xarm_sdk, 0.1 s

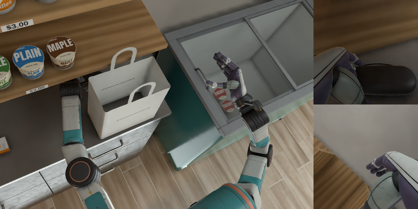R 494 -298 1298, 72 69 5, 68 -72 15, 93, tips 15 -10 122, 21 103 119, 4 105 123, -13 105 119, -28 101 98. L 811 45 911, 4 -46 -89, -100 -8 0, 63, tips 15 8 122, 16 -103 119, 6 -37 87, -9 -31 78, -19 -32 70. Camera 203 293 2103, 28 -37 -89, -46 -86 22
right.set_servo_cartesian([494.3, -297.6, 1297.7, 72.4, -81.1, 151.2])
right.set_gripper_position(850)
right.move_thumb(14.9, -9.7, 122.0)
right.move_index(21.3, 103.4, 119.1)
right.move_middle(3.9, 105.1, 122.9)
right.move_ring(-12.5, 105.4, 119.5)
right.move_little(-28.4, 101.5, 98.4)
left.set_servo_cartesian([811.2, 44.8, 911.5, -179.9, -27.7, -85.7])
left.set_gripper_position(573)
left.move_thumb(15.1, 8.2, 122.1)
left.move_index(15.7, -102.8, 118.6)
left.move_middle(6.5, -36.5, 86.7)
left.move_ring(-8.8, -31.4, 78.1)
left.move_little(-18.5, -32.3, 70.4)

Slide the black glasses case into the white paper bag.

right.set_servo_cartesian([494.3, -297.6, 1297.6, 72.4, -81.1, 151.1])
left.set_servo_cartesian([799.1, 53.9, 914.9, -185.1, -28.0, -83.3])
left.set_gripper_position(364)
left.move_thumb(15.1, -10.9, 124.1)
left.move_index(15.7, -84.8, 122.6)
left.move_middle(6.5, -34.5, 82.8)
left.move_ring(-8.8, -30.4, 74.1)
left.move_little(-16.5, -31.3, 66.4)
